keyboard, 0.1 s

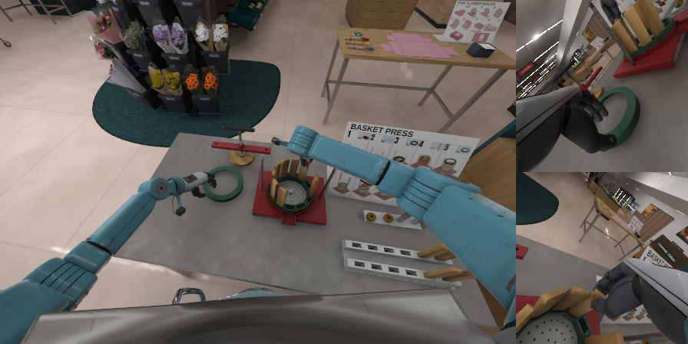R 178 531 450, 2 100 4, 66 -5 75, 7, tips 15 35 124, 24 56 126, 7 58 125. L -200 642 397, 15 97 18, -62 23 -75, 36, tips 15 -22 124, 24 -72 125, 7 -72 125. Base. Head -3 53. Camera 696, 0 80 60, 100 0 0

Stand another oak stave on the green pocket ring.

R> f3 x7
